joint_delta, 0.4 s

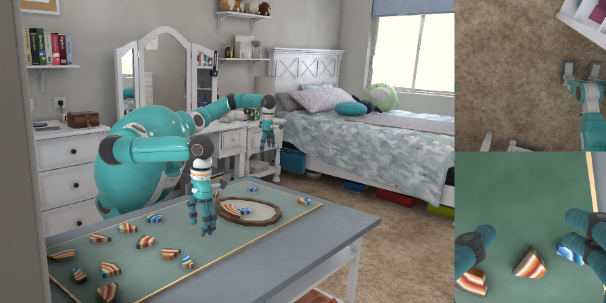R joints 95 90 -55 74 -85 98 -138, 543 -501 86, -2 0 -100, 84 -54 -1, 59, tips 0 -39 146, 12 37 147, -12 37 147. L joints 58 106 -16 112 -73 95 -57, 428 406 110, 0 0 -100, 0 -100 0, 126, tips 0 75 145, 12 -74 147, -12 -74 147. Torso joints 343. Base. Camera 1044 -1413 575, -40 88 -25, 91 42 2

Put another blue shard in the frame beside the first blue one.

R526459491282449509499501t500500500i500500500m500500500 L500500500500500500500500
